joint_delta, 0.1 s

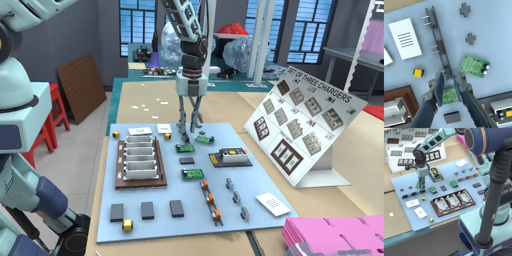R joints -2 50 27 95 -31 42 -44, 523 194 65, 0 1 -100, 100 -4 0, 20. Torso joints 349. Base. Camera 290 -722 489, 24 88 -41, 97 -23 8

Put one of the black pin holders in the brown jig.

R496513491501493485504500 B500500500
